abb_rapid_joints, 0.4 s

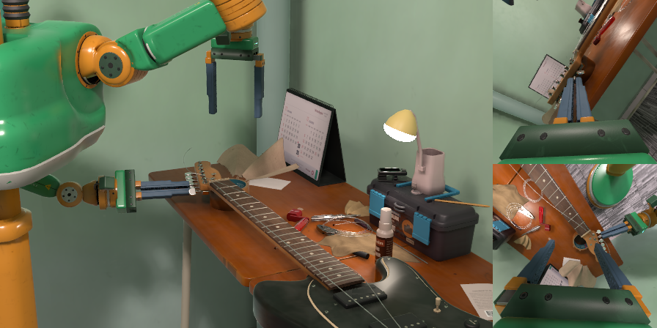R joints -3 116 14 114 118 -89 27, 287 -303 220, 0 0 -100, 0 100 0, 80. L joints 17 8 -79 70 -140 -24 -70, 309 -180 37, 46 -89 0, -55 -28 -78, 4. Torso joints 706. Camera -1042 -788 585, 90 31 -32, 33 -94 -1
T_ROB_R: MoveAbsJ [-2.9,116.1,13.9,113.6,118.0,-88.6,27.1], vmax, fine, tool0;
T_ROB_R: g_MoveTo 80.0;
T_ROB_L: MoveAbsJ [16.5,7.6,-78.7,70.4,-140.4,-23.8,-70.4], vmax, fine, tool0;
T_ROB_L: g_MoveTo 4.1;
Set_torso [706.3];

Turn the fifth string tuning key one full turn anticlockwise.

T_ROB_R: MoveAbsJ [-2.9,116.1,13.8,113.6,118.0,-88.7,27.1], vmax, fine, tool0;
T_ROB_L: MoveAbsJ [17.2,7.7,-79.8,70.5,-138.1,-24.1,-65.8], vmax, fine, tool0;
T_ROB_L: g_MoveTo 0.0;
